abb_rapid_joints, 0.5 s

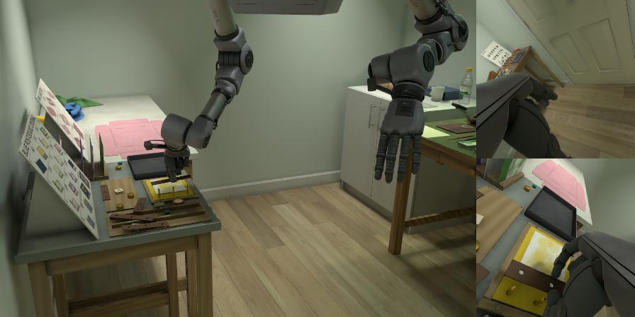R joints -38 -2 97 -22 -91 150, 35 -342 51, 0 0 -100, -82 -58 0, 9, tips 15 28 109, 22 60 110, 5 45 63, -12 42 56, -28 39 51. L joints -55 26 143 -1 -51 26, 217 314 266, 0 0 -100, -100 0 0, 96, tips 15 12 123, 26 -105 124, 5 -106 125, -16 -106 122, -40 -102 103. Torso joints 784. Base. Camera 1147 414 595, -85 -40 -33, -43 90 0
T_ROB_R: MoveAbsJ [-38.3,-2.1,97.5,-22.3,-90.7,150.0], vmax, fine, tool0;
T_ROB_R: g_MoveTo 9.2;
T_ROB_R: Set_thumb [15.4,28.2,108.7];
T_ROB_R: Set_index [22.0,60.0,110.0];
T_ROB_R: Set_middle [5.0,44.8,62.8];
T_ROB_R: Set_ring [-11.7,42.3,56.2];
T_ROB_R: Set_little [-27.5,39.2,51.3];
T_ROB_L: MoveAbsJ [-55.5,25.5,143.1,-1.4,-50.9,26.4], vmax, fine, tool0;
T_ROB_L: g_MoveTo 96.0;
T_ROB_L: Set_thumb [15.0,12.0,123.1];
T_ROB_L: Set_index [25.9,-105.4,124.4];
T_ROB_L: Set_middle [5.0,-106.2,125.3];
T_ROB_L: Set_ring [-16.1,-106.3,121.7];
T_ROB_L: Set_little [-39.7,-102.0,103.2];
Set_torso [784.1];
Set_base [0.0,0.0,0.0];

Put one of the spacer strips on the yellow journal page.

T_ROB_R: MoveAbsJ [-37.7,-2.6,96.2,-22.5,-90.2,151.0], vmax, fine, tool0;
T_ROB_R: g_MoveTo 0.0;
T_ROB_R: Set_thumb [16.4,33.7,106.8];
T_ROB_R: Set_index [21.2,55.6,107.6];
T_ROB_R: Set_middle [5.0,44.9,62.7];
T_ROB_R: Set_ring [-11.5,41.9,56.9];
T_ROB_R: Set_little [-27.2,38.9,52.1];
T_ROB_L: MoveAbsJ [-55.5,25.6,143.1,-1.4,-50.9,26.5], vmax, fine, tool0;
Set_base [-0.1,-0.1,0.0];
